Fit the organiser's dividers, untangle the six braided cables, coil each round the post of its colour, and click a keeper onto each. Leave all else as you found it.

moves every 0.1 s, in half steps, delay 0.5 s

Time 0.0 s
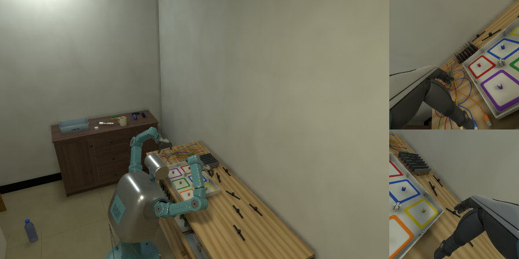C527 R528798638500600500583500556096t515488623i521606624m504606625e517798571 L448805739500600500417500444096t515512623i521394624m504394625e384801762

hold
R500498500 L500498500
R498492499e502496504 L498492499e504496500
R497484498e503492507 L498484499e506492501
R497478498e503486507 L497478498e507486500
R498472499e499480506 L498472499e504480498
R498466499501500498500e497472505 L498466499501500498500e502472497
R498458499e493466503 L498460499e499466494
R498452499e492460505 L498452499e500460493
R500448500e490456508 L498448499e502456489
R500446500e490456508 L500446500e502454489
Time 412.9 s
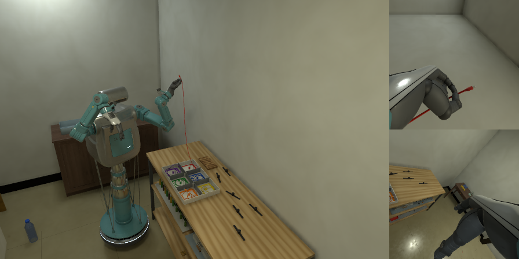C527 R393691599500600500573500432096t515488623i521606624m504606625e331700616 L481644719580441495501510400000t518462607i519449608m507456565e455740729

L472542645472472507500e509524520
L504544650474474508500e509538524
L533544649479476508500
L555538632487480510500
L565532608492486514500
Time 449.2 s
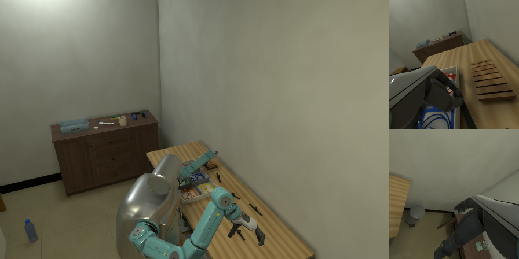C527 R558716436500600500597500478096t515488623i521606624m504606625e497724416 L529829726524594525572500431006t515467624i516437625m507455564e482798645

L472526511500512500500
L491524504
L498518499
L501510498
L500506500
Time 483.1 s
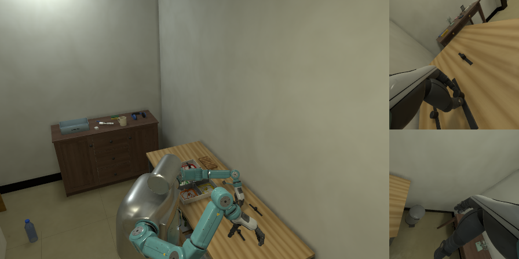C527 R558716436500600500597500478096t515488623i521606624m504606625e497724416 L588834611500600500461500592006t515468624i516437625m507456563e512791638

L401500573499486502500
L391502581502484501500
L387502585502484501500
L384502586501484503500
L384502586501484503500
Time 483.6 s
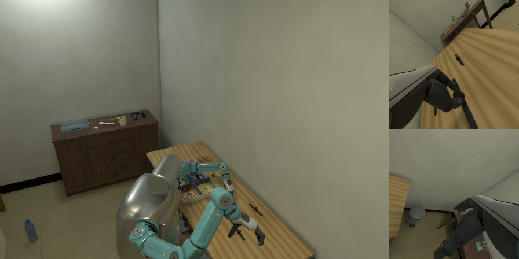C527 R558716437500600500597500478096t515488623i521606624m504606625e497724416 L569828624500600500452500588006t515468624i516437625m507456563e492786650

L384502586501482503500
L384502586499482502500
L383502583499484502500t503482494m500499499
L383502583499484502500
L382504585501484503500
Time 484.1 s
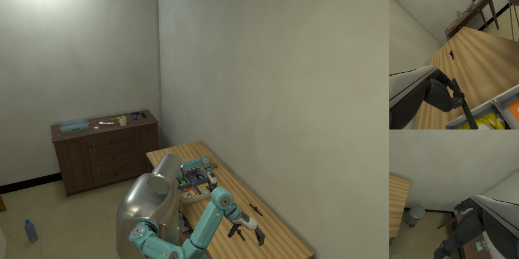C527 R558716437500600500597500478096t515488623i521606624m504606625e497724416 L538828647501600500439500580006t515468624i516437625m507456563e460794646

L386506582501484503500
L392508577499484502500
L403512570499486502500
L423522553499490502500
L446530535499492502500
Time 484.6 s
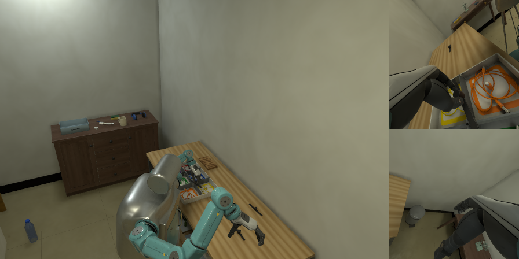C527 R558716437500600500597500478096t515488623i521606624m504606625e497724416 L508827668501600500428500570007t516468624i516437625m507455562e444793640

L471532517
L489528507
L496520502502500501500
L500512500
L500506500
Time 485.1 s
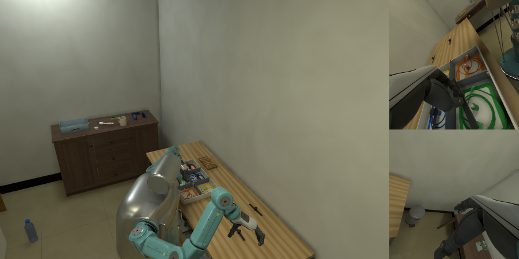C527 R558716437500600500597500478096t515488623i521606624m504606625e497724416 L487830683501600500422501562007t516468624i516437625m507455562e439789639

L500504500
hold
hold
hold
hold
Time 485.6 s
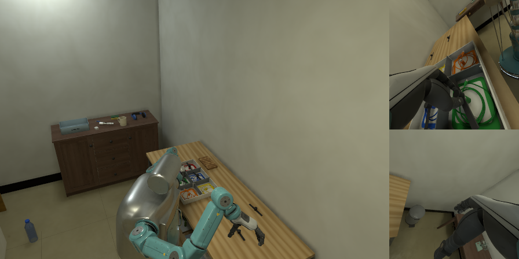C527 R558716437500600500597500478096t515488623i521606624m504606625e497724416 L484835685500600500421500561007t516468624i516437625m507455562e439790639

L500504500
L500510500
L500512500
L500510500
L500510500
L500510500
L500512500
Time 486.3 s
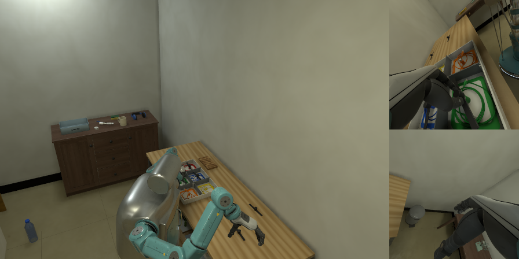C527 R558716437500600500597500478096t515488623i521606624m504606625e497724416 L484836685500600500421500561007t516468624i516437625m507455562e439790639

L500512500
L500512500
L500512500
L500516500
L500520500
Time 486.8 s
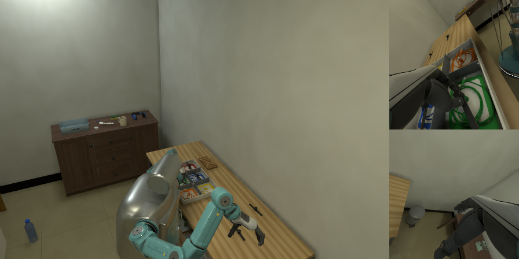C527 R558716437500600500597500478096t515488623i521606624m504606625e497724416 L484839685500600500421500561007t516468624i516437625m507455562e440791639

L500524500
L500526500
hold
hold
L498520499t501483495i502516495
L498516499t500492498i500507498
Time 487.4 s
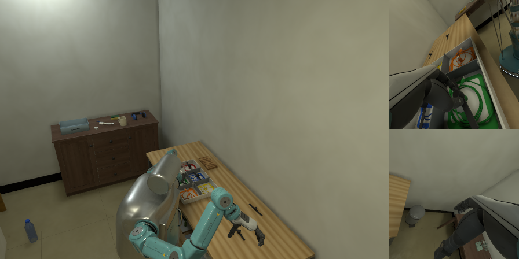C527 R558716436500600500597500478096t515488623i521606624m504606625e497724416 L484840685501600500421500561007t516468624i516438625m507455562e440791639

L500508500t500501500i500499500
L500498500
L500484500i501499500
L503468499t500501500i500499500
L511454493t500503500i500497500
L524450487501502498500t500507500i499494500m500501504
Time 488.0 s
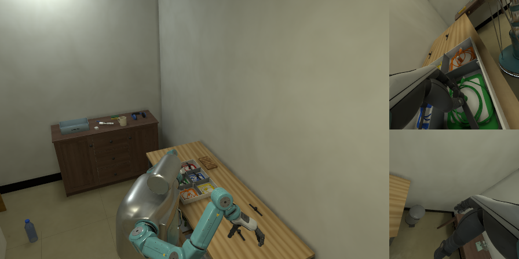C527 R558717436500600500597500478096t515488623i521606624m504606625e497724416 L484840685500600501421500561008t515469624i516438625m507455562e440791639

L549460474502504497500m500502507e496494502
L572470462503506495500i499496500m500501508e506504501
L595484448503508495500m499500506
L612494440504510493500m499500505
L620500435505510491500m500500502
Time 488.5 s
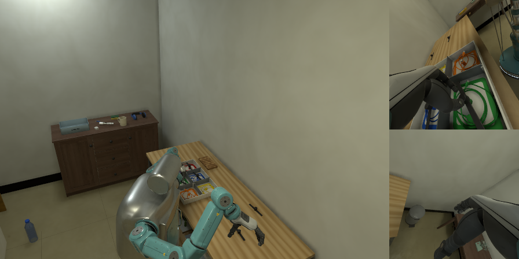C527 R558716436500600500597500478096t515488623i521606624m504606625e497724416 L487832684500600501421500561014t515474624i516433625m507455563e439790639

L621500436505510491500m500500502
L621500436505510491500
L621500436507510493500
L621500433505510491500
L621500433504510493500
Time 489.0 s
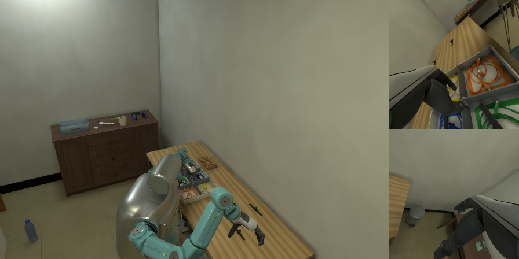C527 R558716437500600500597500478096t515488623i521606624m504606625e497724416 L512828671505600505426501567020t515478624i515429625m506457573e445793640

L621500436505508491500
L621502436505508491500e581486521
L621502436505510491500
L621502436505510491500
L622500434505510491500
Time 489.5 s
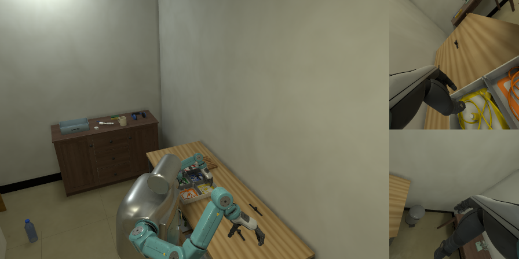C527 R558716437500600500597500478096t515488623i521606624m504606625e497724416 L541828656511599509431501573020t515478624i515429625m506457574e457796643

L620502435505510491500
L614500441505510491500
L611502446505508491500
L611502446505508491500
L613502443504508493500
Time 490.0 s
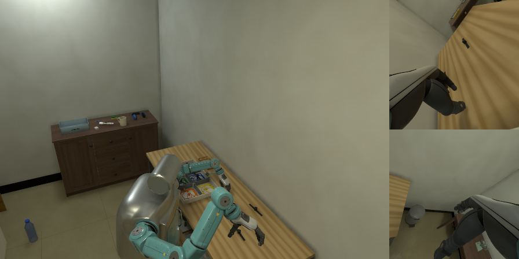C527 R558716437500600500597500478096t515488623i521606624m504606625e497724416 L576828638518597513439501579020t515478624i515429625m506457574e485790649

L608506442504508493500
L596514447504508493500
L575526459506508494500
L550538472
L528542485
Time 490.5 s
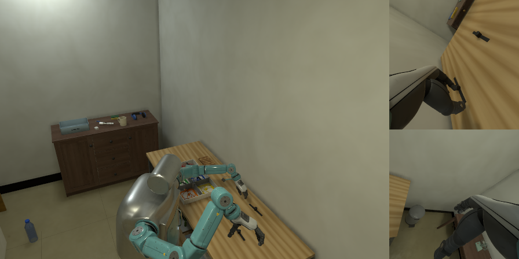C527 R558716437500600500597500478096t515488623i521606624m504606625e497724416 L602828625524596515444501583020t515478624i515429625m506457574e506788644

L510540495
L503528499
L500518500
L500508500
L500504500
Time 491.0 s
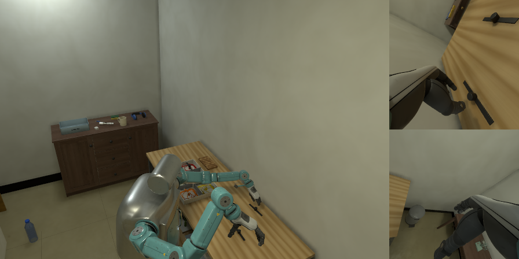C527 R558716436500600500597500478096t515488623i521606624m504606625e497724416 L622834615529594517449500586020t515478624i515429625m506457574e527790626

L500502500
hold
hold
L500510500
L500520500
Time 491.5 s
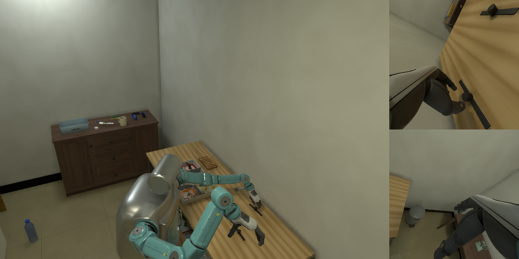C527 R558716437500600500597500478096t515488623i521606624m504606625e497724416 L623839615529594517449500586020t515478624i515429625m506457574e529791623

L500526500
L501524498
L500520500
L500516500
hold
L500504500
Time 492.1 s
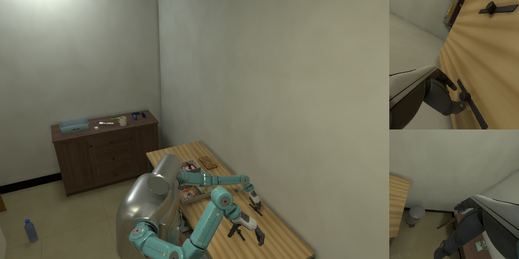C527 R558716437500600500597500478096t515488623i521606624m504606625e497724416 L623842615529594517449500586020t515478624i515429625m506457574e529792622

hold
Lt500495500i500504500
hold
Li500504500
Lt500496500i500504500
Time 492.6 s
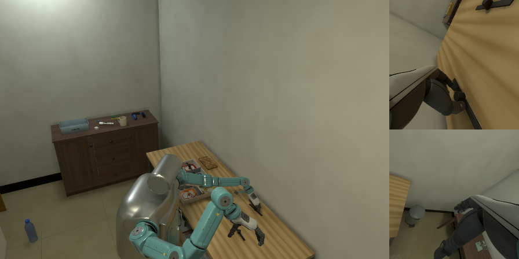C527 R558716437500600500597500478096t515488623i521606624m504606625e497724416 L623846615529594517449500586020t515478624i515429625m506457574e529793621

Lt500496500i500504500
Lt500496500i500504500
Lt499496500i500504500
Lt499500500i500501500
Lt500493498i501507498m500500499
Lt502486495i502514495m500500497
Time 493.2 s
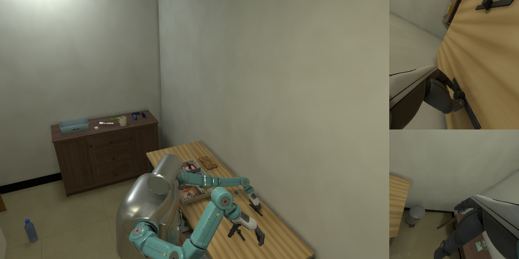C527 R558716437500600500597500478096t515488623i521606624m504606625e497724416 L623846615529594517449500586010t516471624i515434625m506457574e530793621

Lt502481493i503518493
Lt502482494m500500497
Lm500500497
Li502517494m500500497
Lt502482494m500500497
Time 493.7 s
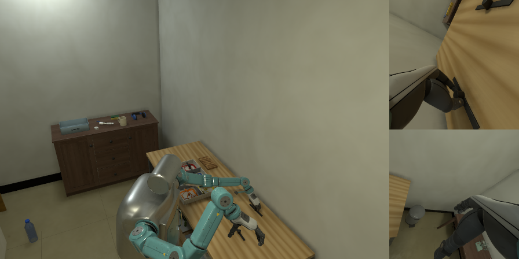C527 R558716437500600500597500478096t515488623i521606624m504606625e497724416 L623846615529594517449500586007t515469624i516437625m506457573e530793621

hold
Lm500500497
hold
Lm500500497
L500496500
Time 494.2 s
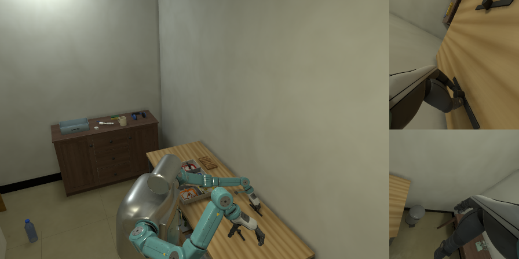C527 R558716437500600500597500478096t515488623i521606624m504606625e497724416 L623846615529594517449500586006t515468624i515438625m506457568e530793621

L500482500
L500466500m500499499
L496446502500498500500
L490434508500494500500
L475440518500484500500
L458454526500472500500
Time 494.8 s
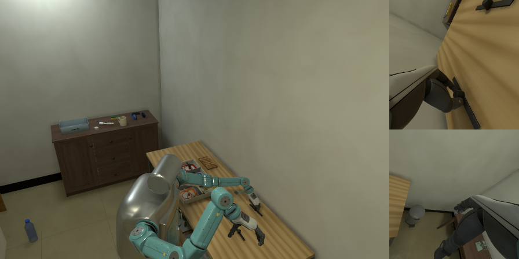C527 R558716437500600500597500478096t515488623i521606624m504606625e497724416 L623845615529594517449500586006t515468624i515438625m506457564e530793621

L436472538500458500500
L421486548498448499500
L414494553498444499500e404492568
L411496553497442501500e409488557
L408500554499440502500e416488545
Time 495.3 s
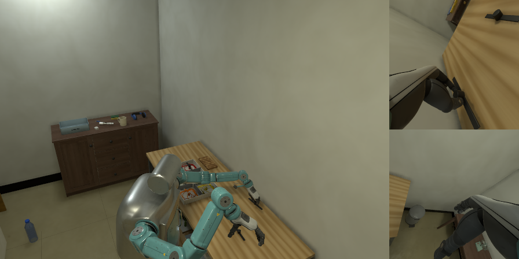C527 R558716436500600500597500478096t515488623i521606624m504606625e497724416 L619832617528594520442499582007t515468624i515438625m506456563e526791628

L408502554499438502500e420498531
L409500557499438502500e425512515
L408500558499438502500
L407500560501438503500
L407502560501436503500
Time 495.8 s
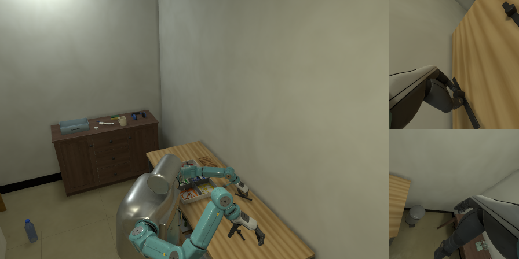C527 R558716437500600500597500478096t515488623i521606624m504606625e497724416 L598828630516594530411500546007t515468624i515438625m506456563e503789645

L408504561499436502500
L408504561499438502500
L406504562501438503500
L407504560501438503500
L412506556501440503500
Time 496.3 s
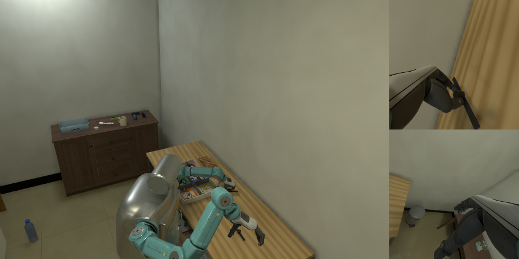C527 R558716437500600500597500478096t515488623i521606624m504606625e497724416 L573828645498594534400501494007t515468624i515438625m506456563e483793648

L419512551498446503500
L435522540498458503500e473512486
L454528528499470502500
L474530515501484503500
L489528507501492503500
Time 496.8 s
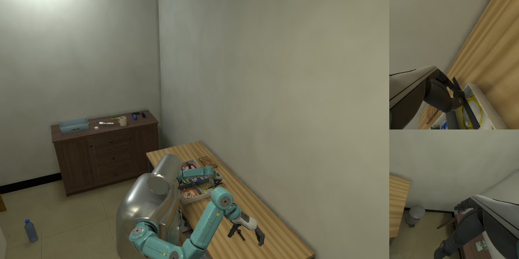C527 R558716437500600500597500478096t515488623i521606624m504606625e497724416 L549827660482594528418501443007t515468624i515438625m506456563e469800643

L497522501
L500512500
L501506498
hold
L500502500
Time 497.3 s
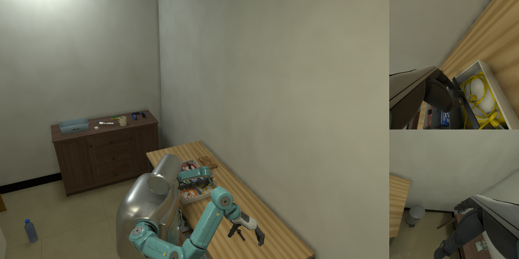C527 R558716437500600500597500478096t515488623i521606624m504606625e497724416 L536833667473594521438500422007t515468624i515438625m506456563e462804639

hold
hold
hold
hold
hold
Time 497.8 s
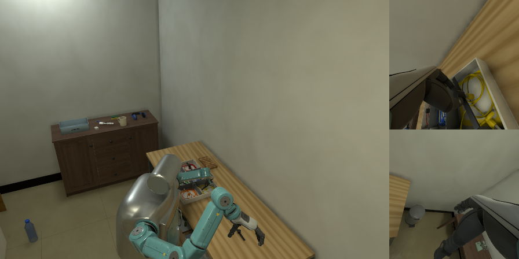C527 R558716437500600500597500478096t515488623i521606624m504606625e497724416 L536835667473594521438500421007t515468624i515438625m506456563e462804638

hold
hold
hold
hold
hold
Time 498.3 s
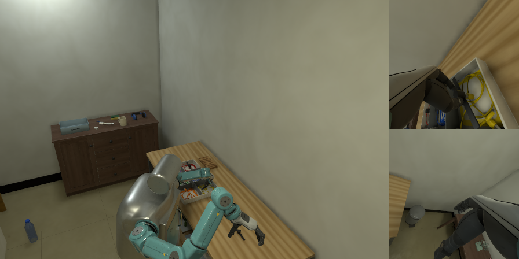C527 R558716437500600500597500478096t515488623i521606624m504606625e497724416 L536835667473594521438500421007t515468624i515438625m506456563e462804638

hold
hold
hold
L500502500
L497506501
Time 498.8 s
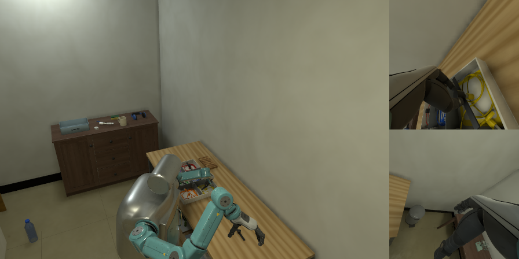C527 R558716437500600500597500478096t515488623i521606624m504606625e497724416 L536835667473594521438500421007t515468624i515438625m506456563e462804638

L497510501
L499512502
L499512502
L500510500t503481494m500499500
L500510500
L500510500
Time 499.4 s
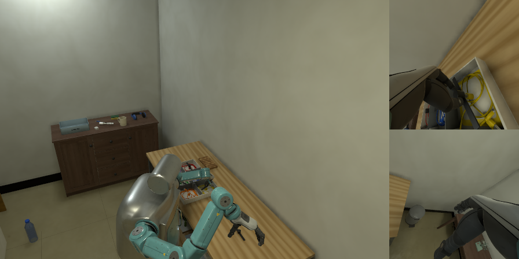C527 R558716437500600500597500478096t515488623i521606624m504606625e497724416 L536836667473594521438500422007t515468624i515438625m506456563e462805638

L500512500
L500512500
L500512500
L500516500
L500520500
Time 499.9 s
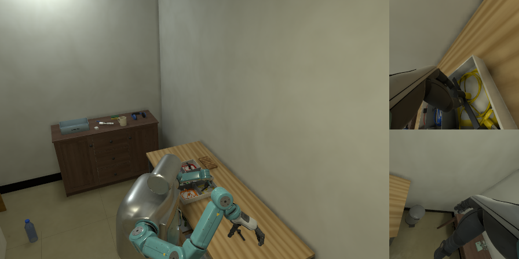C527 R558716436500600500597500478096t515488623i521606624m504606625e497724416 L536839668473594521438500421007t516468624i515438625m506455563e461805637

L500524500
L499524502t502482494
hold
hold
L499520502t502488497i502512497
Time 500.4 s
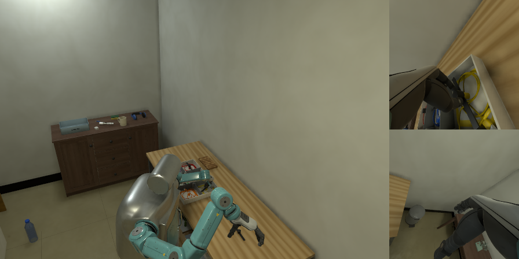C527 R558716436500600500597500478096t515488623i521606624m504606625e497724416 L536840667473594522438501421007t515468624i515437625m506455563e461806637

L499516502t500497499i500503499
L499508502t500501500i500499500
L499498502
L499484502i500499500
L501466498500502500500t500501500i500499500
L505454489498506499500t500506500i500494500m500500501e505484515
